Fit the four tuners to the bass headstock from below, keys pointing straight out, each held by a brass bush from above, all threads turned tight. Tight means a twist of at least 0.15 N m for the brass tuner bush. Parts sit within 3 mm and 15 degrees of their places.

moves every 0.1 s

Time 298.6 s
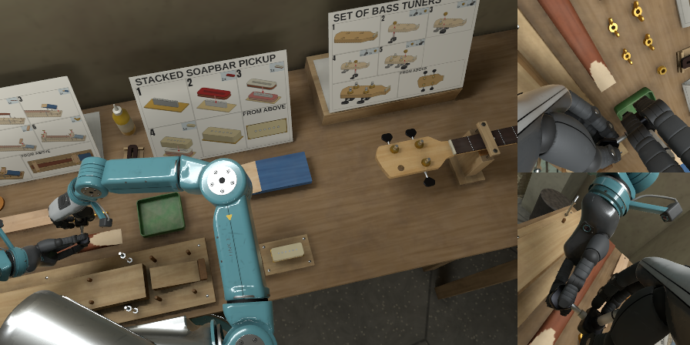C569 R390767323500600500402500480032t515522624i524568626m507569626e484710325 L393770311590512542512401503000t516461624i524445625m507446625e316758233

Rt500497500
Rt500499500
hold
R500498500
R500494500
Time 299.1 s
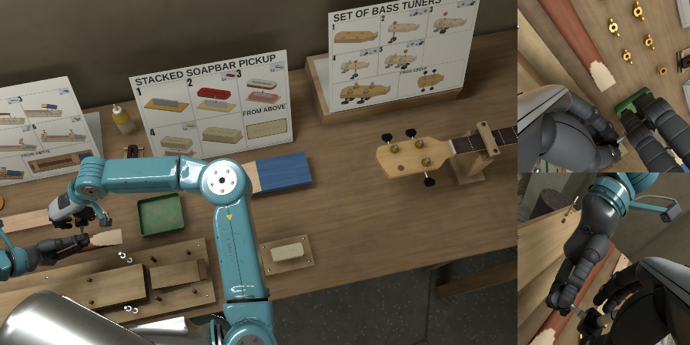C569 R390767323500600500402500480038t515520624i524573626m507574626e484710325 L393770311590512542512401503000t516461624i524445625m507446625e316758233

R500485500
R500474500
R500467500e500482498
R500465501e499480497
R500471500
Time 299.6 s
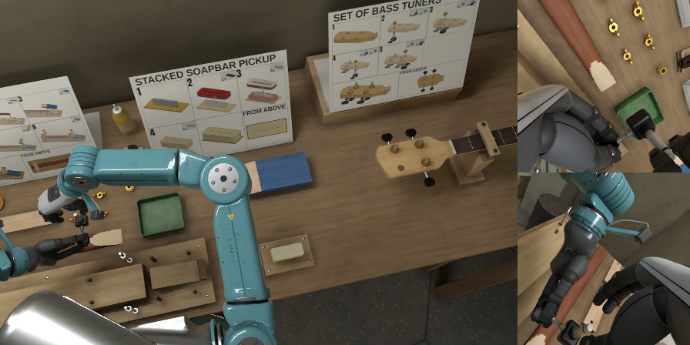C569 R390752323500600500402500480038t515520624i524573626m507574626e485703324 L393769311590512542512401503000t516461624i524445625m507446624e316758233

R500480500
R500490500
hold
R500499500
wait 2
Rt500499500i499502500m500499499
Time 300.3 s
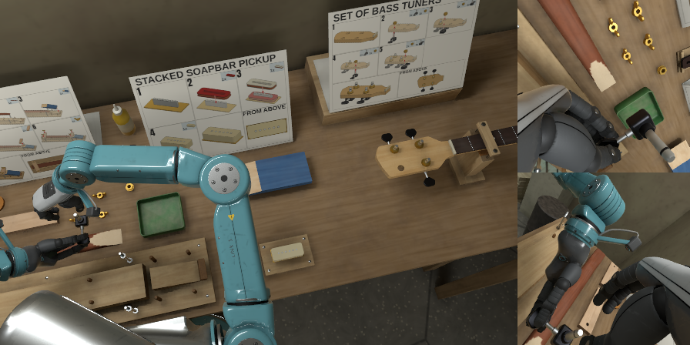C569 R390748323500600500402500480038t515520624i524573626m507574626e485700323 L393770311590512542512401503000t516461624i524445625m507446624e316757233

Rt500493501i498510501m499490495
Rt500481501i496521501m498475477
Rt500473500i495527499m499473462
Rt500475498i494522497m501481458
Rt501484497i495513497m501493474
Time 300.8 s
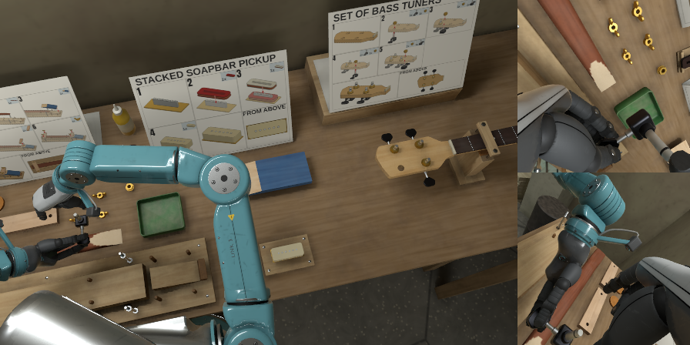C569 R390748323500600500402500480066t515492624i518603625m506544583e485700323 L393770311590512542512401503000t516461624i524445625m507446624e316757233

Rm500500487
Rm500500495
Rm500500496
hold
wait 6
Lt502485494m499506497
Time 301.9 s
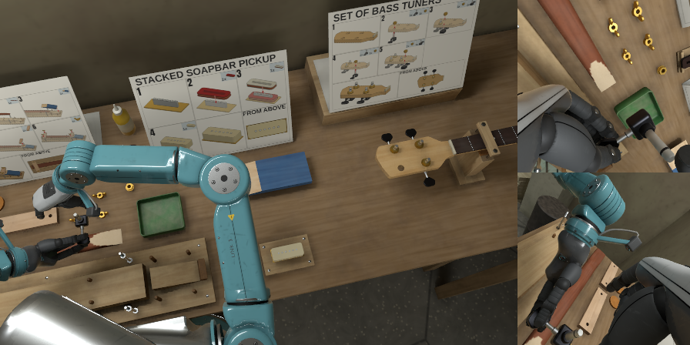C569 R390748323500600500402500480072t515488623i516606624m506543574e485700323 L393770311590512542512401503000t516461624i524445625m507446624e316757233

hold
hold
hold
hold
R501501501t500503501i500497501
R503507509500503500500t499511502i499488502
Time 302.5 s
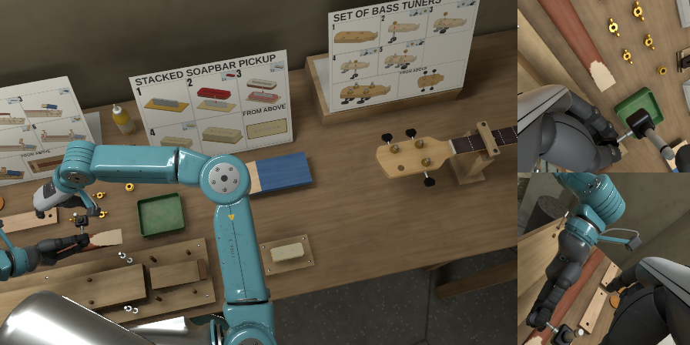C569 R391748323500600500402500480070t515489623i516604624m506543574e485700323 L393770311590512542512401503000t516460624i524445625m507446625e316757233

R506515517500506500500t500516501i500483499
R509527525500509500500t500514498i500485496
R510537529500510500500t500510494i500489490e509514503
R511541531500511500500t500509488i500489484
R511542531500511500500t501511485i501489487
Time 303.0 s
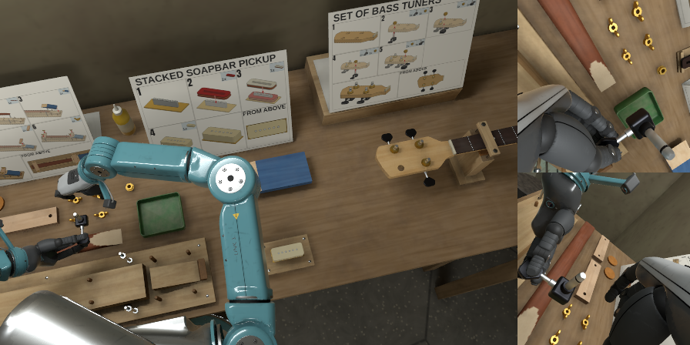C569 R396765338500600500400500498037t516510617i516579612m506543574e488707325 L393770311590512542512401503000t516460624i524445625m507446625e316757233

R511543530500511500500t501511487i501490492
R511542531501511500500t500508493i500497498
R512542531501511500500t500503497i501496500
R511542531501511500500t500504499i500498500e498521500
R511542531500511500500t500502499i500497499e497521498
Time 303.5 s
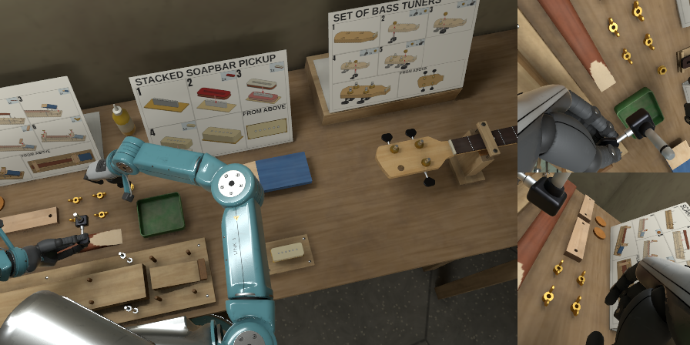C569 R401788354500600500402500518023t516520606i517572608m506543574e489720325 L393770311590512542512401503000t516460624i524445625m507446625e316757233

R510541528500511500500t500501500i500499500
R507540520501508500500i500498500
R503538510501504500500t501503500i501496499m501500498
R501529504t500501500i500501500m501500500
R500519501t501501500i500502500m500500501
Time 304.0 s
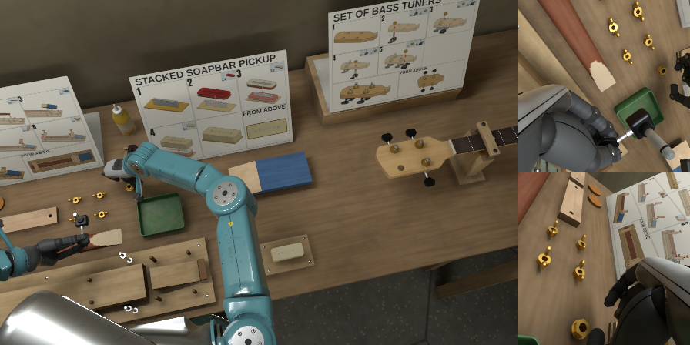C569 R404806362500600499404500527019t517522606i517570607m507543573e486733323 L393770311590512542512401503000t516460624i524445625m507446625e316758233

R500509500 Lt501486495m499506498
R500503500
hold
hold
R500504500t500502500i500498500
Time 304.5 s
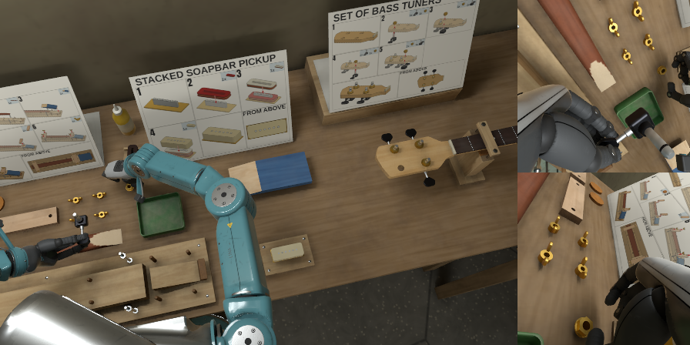C569 R404808362500600500404500527021t517522606i517572607m506543575e485734323 L393770311590512542512401503000t516461624i524445625m506446625e316758233

R500509500500501500500m500500499
R500515500500502500500m501500500
R501518501500502500500t499502499i500498499m500500499
R501517500t500501500i500499500m500500501
R500513500i500498500m500500499
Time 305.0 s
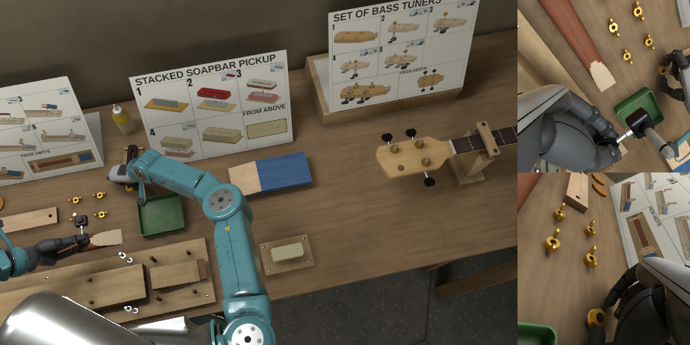C569 R404816362500600500404500529017t517525606i517569607m506543574e483739321 L393770311590512542512401503000t516461624i524445625m506446625e316758233

R500508500i500501501m500500501
R500505500
hold
hold
hold
Rt500505500i500495500m500500499
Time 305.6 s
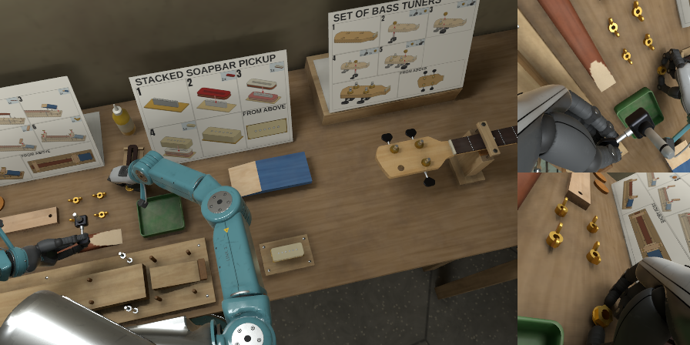C569 R404818362500600500404500529017t517525606i517570608m506543575e482741320 L393770311590512542512401503000t516461624i524445625m506446625e316758233

hold
Ri500495500
Ri501495500
Rt500501500i501495500
Rt500501500i501495500
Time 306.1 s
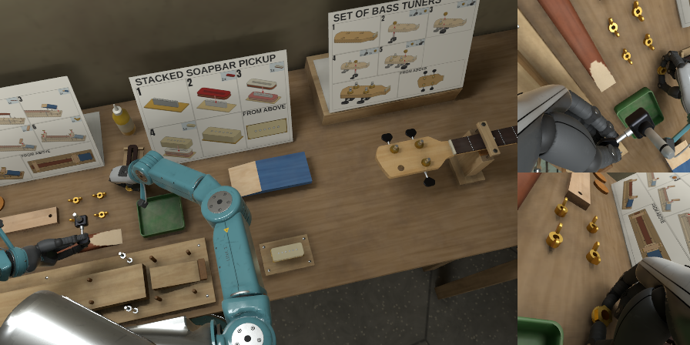C569 R404818362500600500404500529009t517529607i518563608m506543574e482741320 L393770311590512542512401503000t516461624i524445625m506446625e316758233

Rt500499499i500499499 Lt500486495
R500501500t500502498i500498498m500500498
Rm500500497
Rt500504499i500496499m500500497
Rm500500497
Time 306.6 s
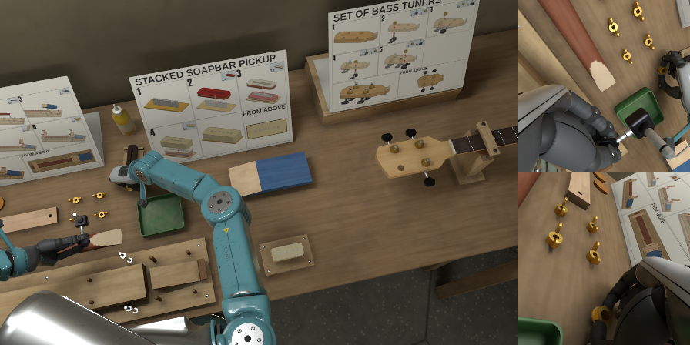C569 R404818362500600500404500529008t517530606i518562608m506543571e482741320 L393770311590512542512401503000t516461624i524445625m506446625e316758233

Rm500500497
hold
R500498500
R500491500e503489504
R503477497500498500500
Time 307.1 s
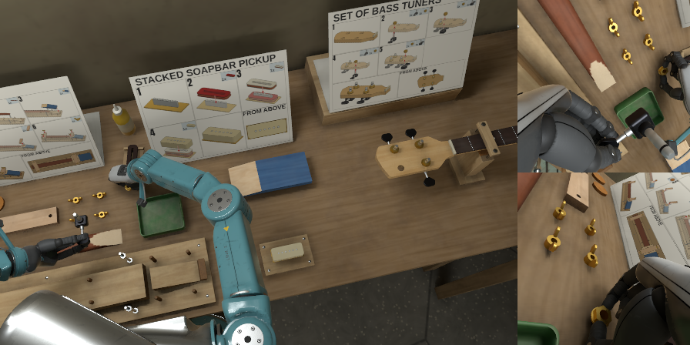C569 R404815362500600500404500529008t517530607i518562608m506543568e483740321 L393770311590512542512401503000t516461624i524445625m506446625e316758233

R507460492500493500500
R513450486500487500500
R518448480500481500500
R521449476500477500500e533476504
R523450474499475500500e529477502
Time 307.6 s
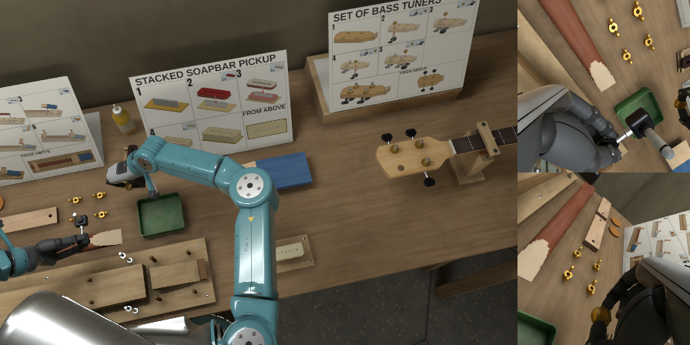C569 R413789352500600501400500499008t517530607i518562608m506543568e498726325 L393770311590512542512401503000t516461624i524445625m506446625e316757233

R523450474499475500500e524479501
R523450474499475500500e522482499
R522451475499475500500e518482498
R521452476499476500500
R518460479499479500500
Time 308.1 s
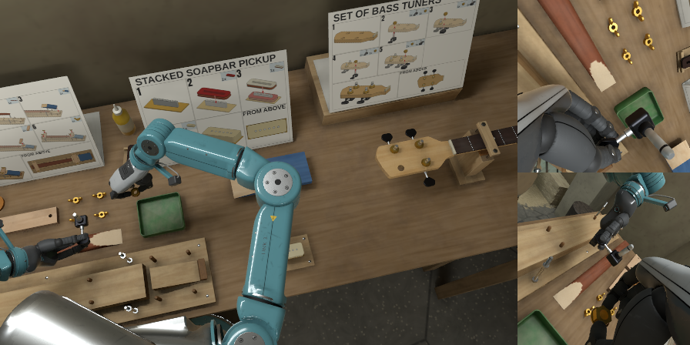C569 R424764339499600501410500457008t517530607i518562608m506543568e509715325 L393770311590512542512401503000t516461624i524445625m506446625e316757233

R513472485499485499500
R507484492499492499500
R503493497
R501498499499499500500
hold
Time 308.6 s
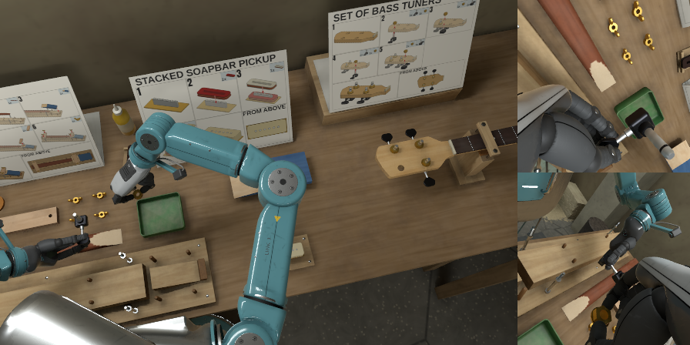C569 R427758336500600500415500448008t517530607i518562608m506543568e511713324 L393770311590512542512401503000t516461624i524445625m506446625e316757233

hold
hold
B500499500
B500496500
B500491500
B500485500
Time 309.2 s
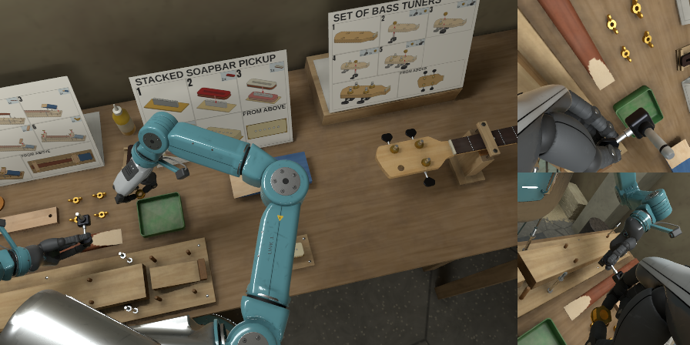C569 R429758337500600500415500448008t517530607i518562608m506543568e513713325 L395770312590512542512401503000t516461624i524445625m506446625e318757233

B500478500
B500472500
B499466500
B499461500
B500456500
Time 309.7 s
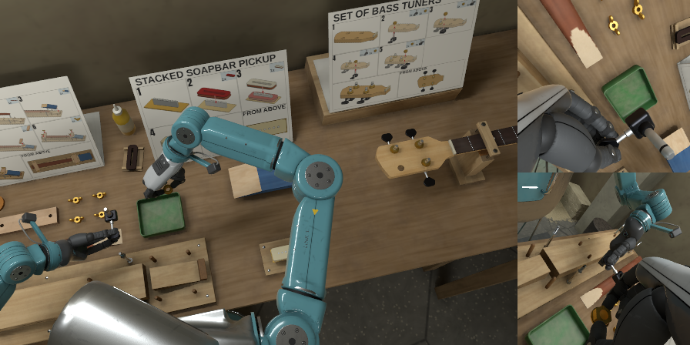C569 R447758340500600500415500448008t517530607i518562608m506543568e529713328 L413770315590512542512401503000t516461624i524445625m506446625e334757236

Lt499487495 B500451500
B499446501
B499442501
B500439500
B500436500
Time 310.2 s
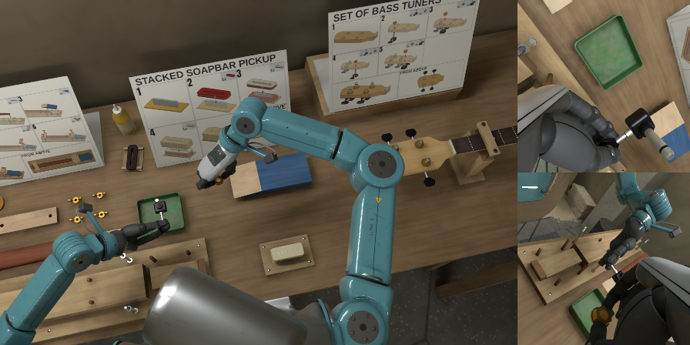C569 R479758346500600500415500448008t517530607i518562608m506543568e559713334 L445770321590512542512401503000t515461624i524445625m506446625e364757242

B499433500
B499431500
B499430500
B499429501
B499429501
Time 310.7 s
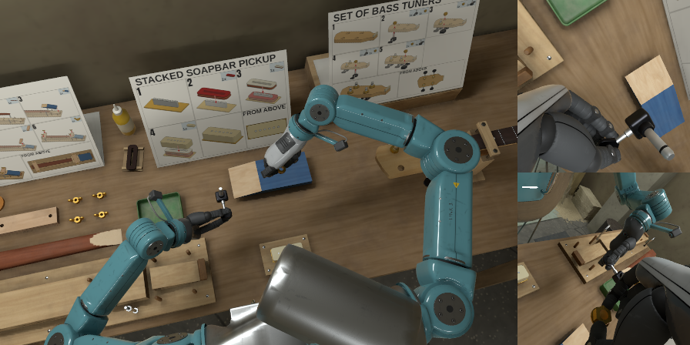C569 R517758354500600500415500447008t517530607i518562608m506543568e597713341 L483770329590512543512401503000t515461624i524445625m506446625e402757249

R500500500 B500430500
B500430500
B499431500
B499433500
B499436500
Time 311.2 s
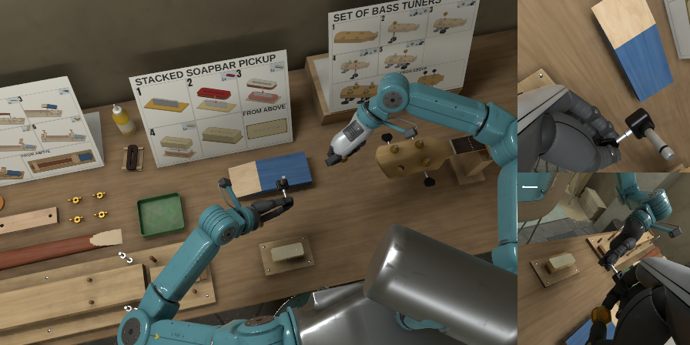C569 R555758361500600500415500447008t517530607i518562608m506543568e635713349 L521770336590512543512401503000t515461624i524445625m506446625e440757257

B500440501
B500443501
B499447500
B499451500
B500456500
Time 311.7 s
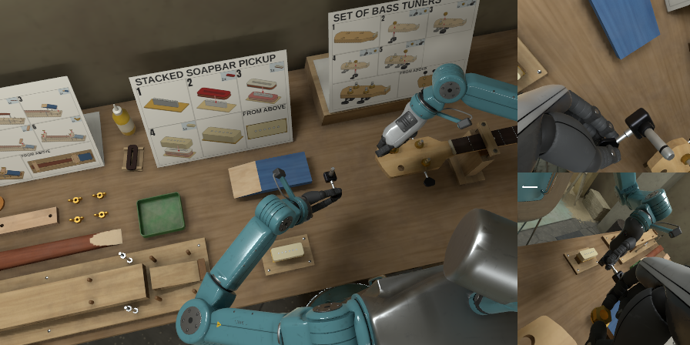C569 R584758367500600500415500447008t517530607i518562608m506543568e665713355 L550769342590512543512401503000t515461624i524445625m506446625e470757263

B500461500
B500467500
B499473500
B499479500
B500485500
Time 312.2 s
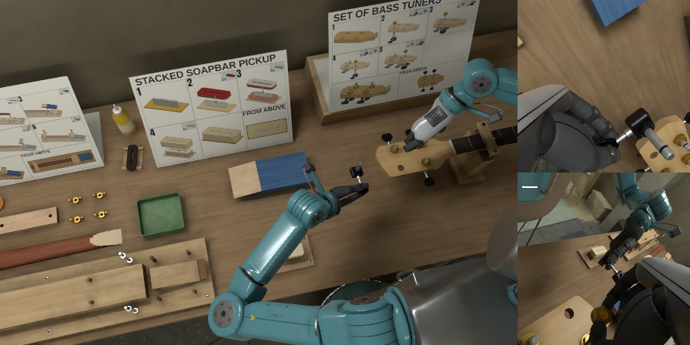C569 R599758370500600500415500447008t517530607i518562608m506543568e682713359 L565770345590512543512401503000t515461624i524445625m506446625e487757266

B500491500
hold
hold
hold
hold
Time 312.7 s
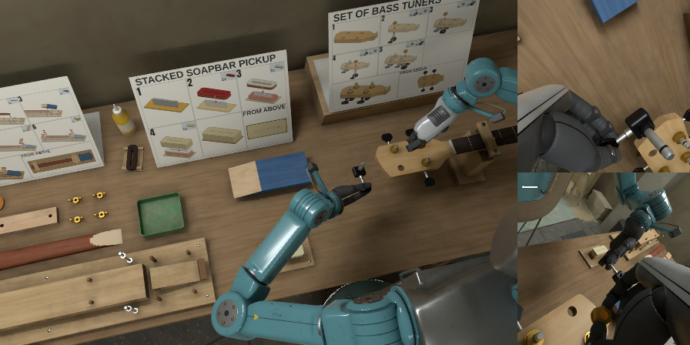C569 R600758370500600500415500447008t517530607i518562608m506543568e684713359 L566770345590512543512401503000t515461624i524445625m506446625e489757266

hold
hold
hold
R499502498500495500500 L510519502502501499500
R497504497500488500500 L520539503505501498500
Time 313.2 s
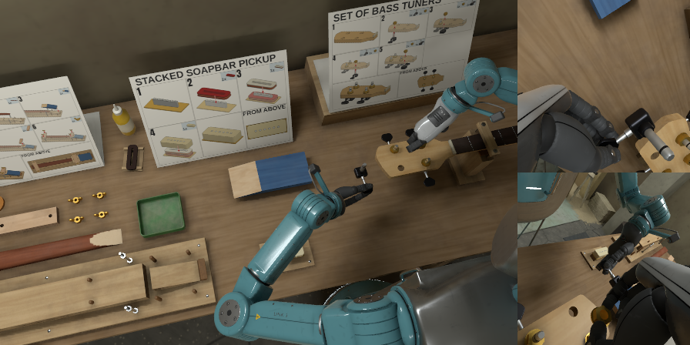C569 R600759370500600500418500443008t517530607i518562608m506543568e684713359 L569775346590510542511401501000t515461624i524445625m506446625e491759266

R494508494500478500500 L524551504505501498500
R491511491500469500500 L523552504504501499500
R490513489500464500500e459507503 L526543504503501499500
R490513488500461500500e457505500 L529530505
R490514489501461500500e456505497 L533515506501500500500
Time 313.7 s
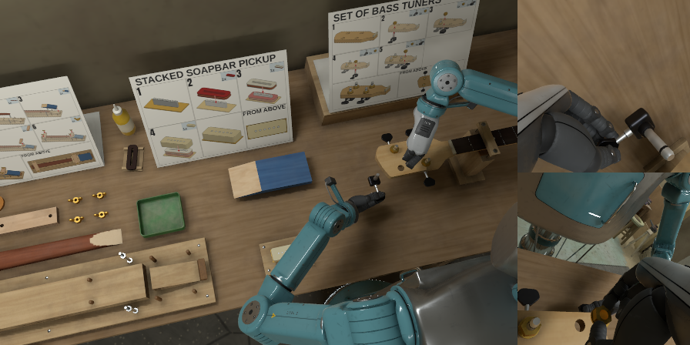C569 R596765365500600500465500406008t517530607i518562608m506543568e666717360 L583796348591506541508400495000t515461624i524445625m506446625e503773265

R491515490501465500500e460506495 L535504507
R494515493500477500500e475506495 L531498506
R498515496500490500500 L525495505
R500510499 L514490503
L505485501
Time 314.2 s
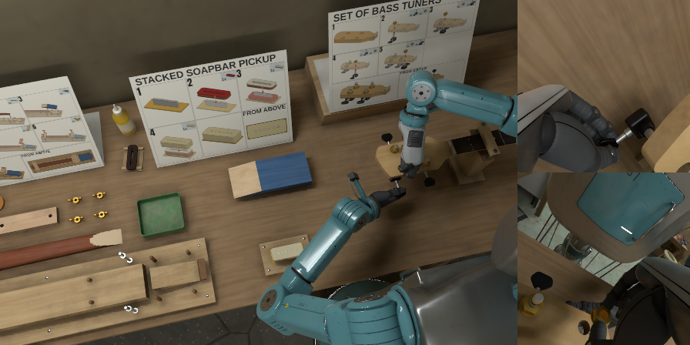C569 R594771363500600500493500400008t517530607i518562608m506543568e655721359 L596793351591506541509401495000t515461624i524445625m506446625e514780272

R499500500 L500483500
L499485500
L500489500
L500492500
hold
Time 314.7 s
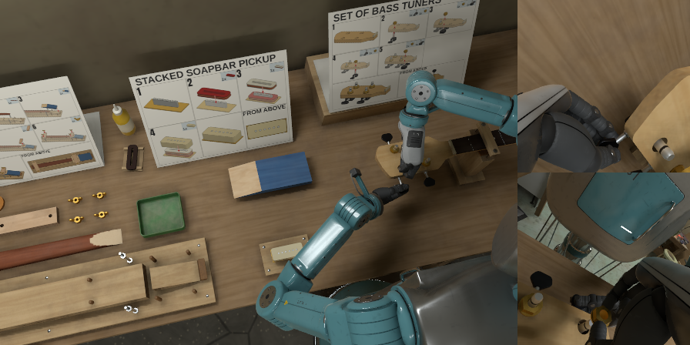C569 R593771362500600500492500400008t517530607i518562608m506543568e655721359 L596787351591506541509401495000t515461624i524445625m506446625e513779274

hold
hold
L500500500500501500500
L500499500499502501500
L499498500499502501500
L499497500499502500500t500487495m499507496
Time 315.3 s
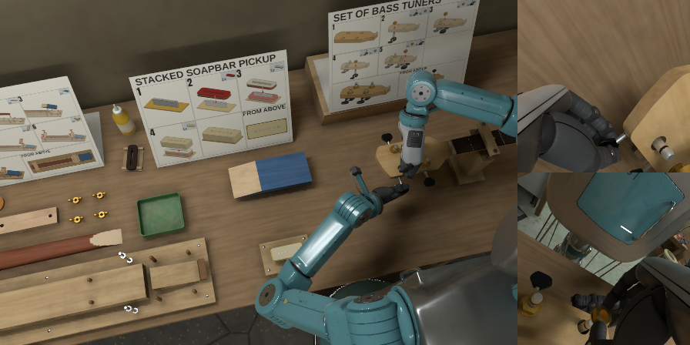C569 R593771363500600500492500400008t517530607i518562608m506543568e655721359 L596787351592507539509401496000t515461624i524445625m506446625e513778275

L500496500
L500495501
R500500500500499500500 L500495500m500506497
L500497500
hold
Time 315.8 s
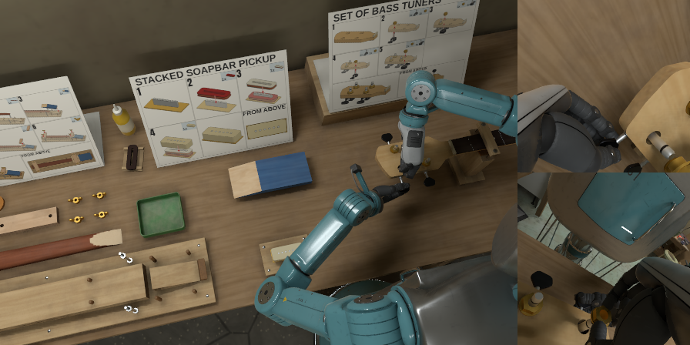C569 R593771363500600500493500400008t517530607i518562608m506543568e654721359 L596785351592507538509400496000t515461624i524445625m506447624e512778277

hold
R500500500500500498500
R500501501499500496500
R500502502498500493500
R500504502497500491500
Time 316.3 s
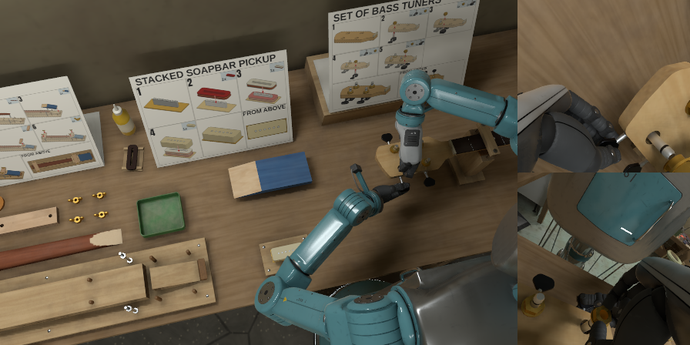C569 R594772363507600498493498400008t517530607i518562608m506543568e651721358 L596785351592507538509400496000t515461624i524445625m507447624e512778277

R500506501498500494500
R500509500
R500510500501500499500
R500511499
R500511499
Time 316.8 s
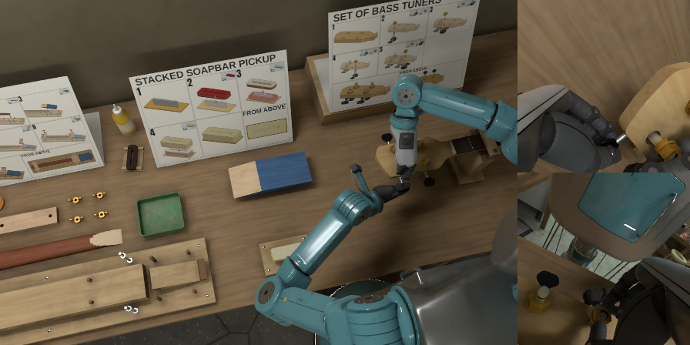C569 R594777363512599497493498400008t517530607i518562608m506543568e647723356 L596785351592507538509400496000t516461624i524445625m507447624e512778277

R500511500
R500508500
R500505500
R500503500
hold
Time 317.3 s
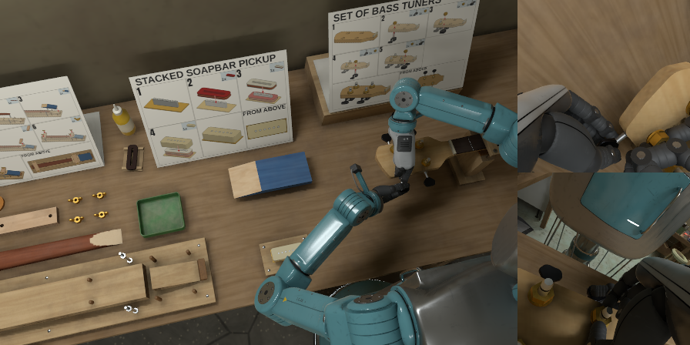C569 R594780363512599497493498400008t517530607i518562608m506543568e647725356 L596785351592507538509400496000t516461624i524445625m507447624e512778277

hold
R500501500500508500500t501503498i501495497
R501501501500518500500i501494497e519500506
R501500501500532500500t501504498
R501500501500545500500
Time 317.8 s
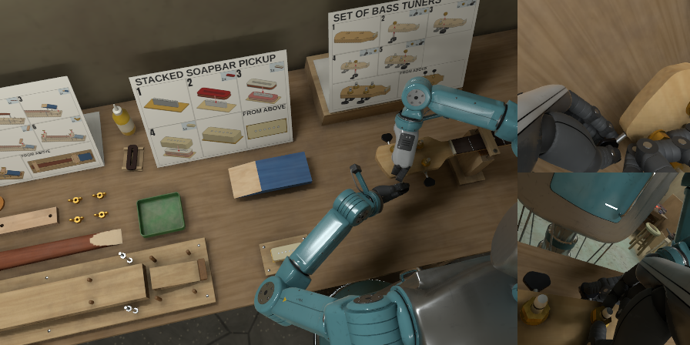C569 R594780363511599494460499408008t518530607i518562608m506543568e654725358 L595785351592507538509400496000t516461624i524445625m507447624e512778277

R502500501499552501500e561502506
R502500501499554501500i501493497
R502501501500554501500i501494498e557491498
R502501501500552501500
R502500500500545501500t501502499i501495498m500500501e533474496
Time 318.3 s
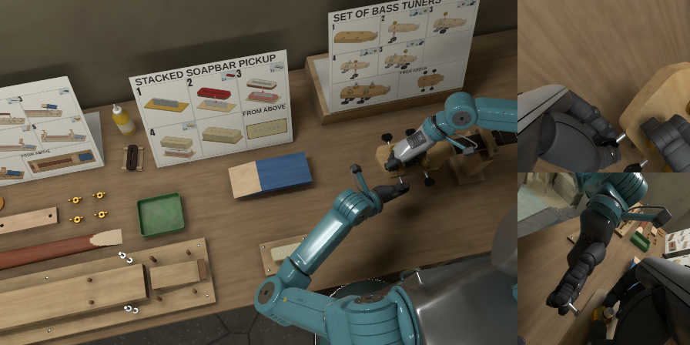C569 R594780364501599489402498480008t517530607i518562608m506543568e683722359 L596785351592507538509400496000t516461624i524445625m507447624e512778277

R502500499500537500500
R502501499500533500500
R502501499500531501500e502471498
R502501498500529501500
R502501498500528500500
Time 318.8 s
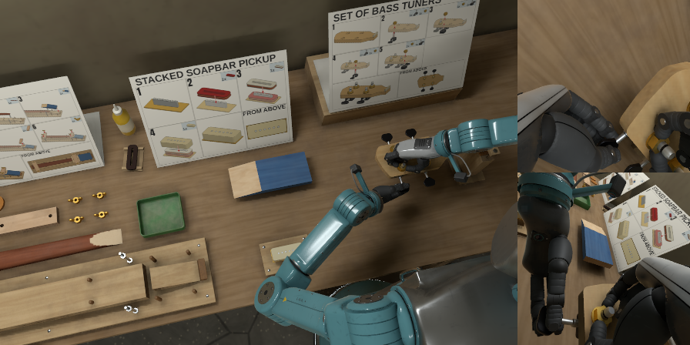C569 R594780363494599490407498536008t518530607i518563608m506543569e688708358 L596785351592507538509400496000t515461624i524445625m507447624e512778277

R501501499500530500500
R501501499500538500500m500500501
R501501499500546500500e484516505
R501501499501551500500
R500501498501553500500
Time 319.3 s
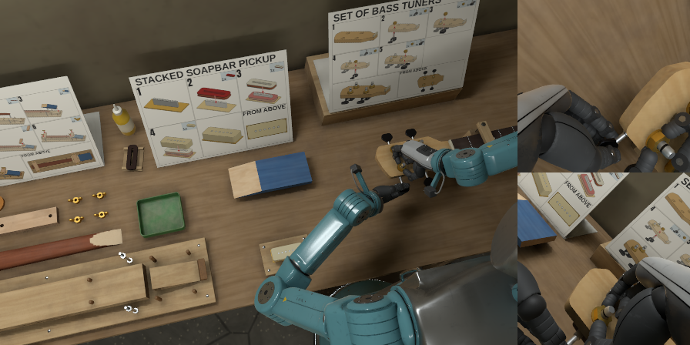C569 R594780363488599497459498591008t518530606i518563608m506543570e682715360 L596785351592507538509400496000t515461624i524445625m507447624e512778277

R500501498501549500500e454512504
R501501499501541499500t500501499i501496498
R500500499501525499500i500498500
R500499499500510499500t500499500i500501500 Li498509497m499505498
Rt500498500
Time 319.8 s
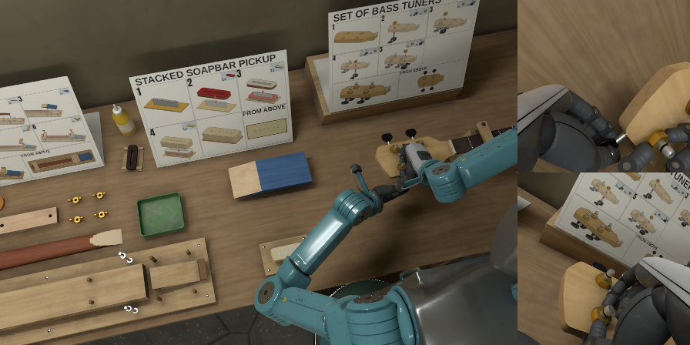C569 R595780363488599503507498600008t518530606i518563608m506543570e666720360 L596785351592507538509400496000t515461624i524445626m506447625e512778277

Rt500497500i500502499
Rt500497500i500503500
Ri499504500
R500499500500498499500t499498500m500500502
R499498501501485494500t499499500m500500503
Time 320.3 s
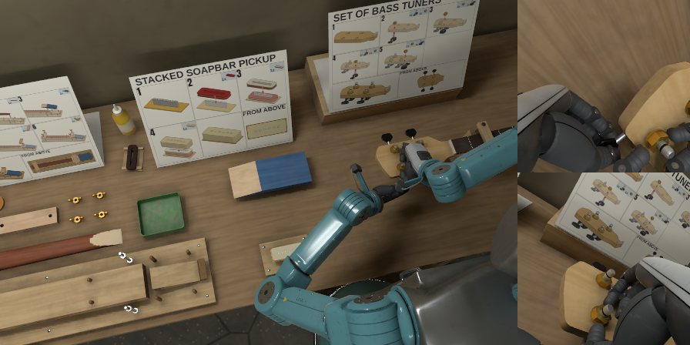C569 R595780363490599502503498600014t518526606i517568608m506543571e666719360 L596785351592507538509400496000t515461624i524445626m506447625e512778277

R498497502501469489500m500500503
R499497502501455491500m500500502e528481500
R500499501500447497500
R500500501500444500500e546488495
R500500501499446501500m500500501
